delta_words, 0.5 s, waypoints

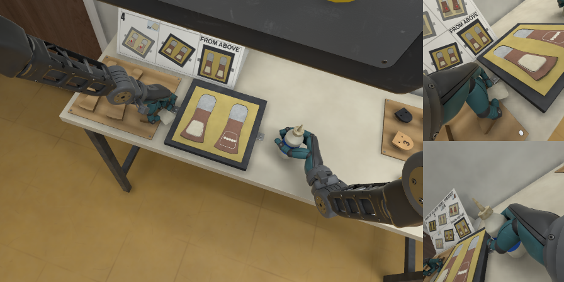R 235 738 406, -78 31 54, 56 -3 83, 16, tips 15 31 122, 20 60 123, 4 63 123, -12 65 121. L -107 799 504, 8 99 -15, -63 -7 -77, 20, tips 17 -23 107, 17 -71 107, 6 -43 69, -10 -41 61. Base. Camera 793, 5 88 46, 100 -5 0

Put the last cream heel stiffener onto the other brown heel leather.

R right 0 open 19t500490502i501515502m500510501r500510500 L up 12 near 1 close 3t500497500i500502500m500500500r500500500 B500500500
